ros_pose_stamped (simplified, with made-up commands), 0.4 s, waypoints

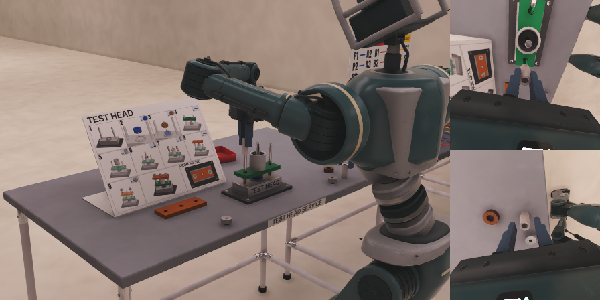R 340 -295 55, 0 0 -100, -100 0 0, 35. L 456 61 173, 0 0 -100, -99 12 0, 18. Base. Camera -645 1149 628, 71 -64 -30, -67 -74 0
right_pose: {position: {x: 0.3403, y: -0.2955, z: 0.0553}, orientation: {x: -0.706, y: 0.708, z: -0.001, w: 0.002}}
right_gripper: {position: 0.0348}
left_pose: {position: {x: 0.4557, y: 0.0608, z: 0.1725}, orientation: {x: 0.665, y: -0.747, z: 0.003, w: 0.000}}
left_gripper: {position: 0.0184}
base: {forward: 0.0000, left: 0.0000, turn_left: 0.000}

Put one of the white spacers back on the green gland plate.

right_pose: {position: {x: 0.3407, y: -0.2962, z: 0.0426}, orientation: {x: -0.706, y: 0.708, z: -0.001, w: 0.002}}
left_pose: {position: {x: 0.4560, y: 0.0613, z: 0.1269}, orientation: {x: 0.649, y: -0.761, z: 0.002, w: -0.001}}
left_gripper: {position: 0.0001}
base: {forward: -0.0001, left: 0.0000, turn_left: 0.000}
